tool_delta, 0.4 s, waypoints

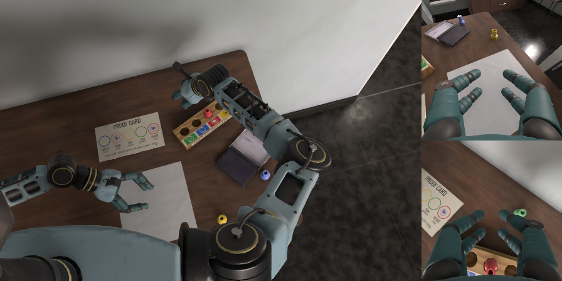R -145 924 510, -46 83 33, 58 0 81, 23, tips 19 -20 131, 19 19 131, -19 19 131, -19 -19 131. L -249 919 190, 75 64 -16, -21 0 -98, 36, tips 18 26 131, 19 -26 131, -19 -25 131, -19 26 131. Base. Camera 998, -7 93 35, 100 7 0

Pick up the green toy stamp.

R521570518475502535499t500500500i500500500m500500500r500500500 L500500500500500500501t500500500i500500500m500500500r500500500 B500500500
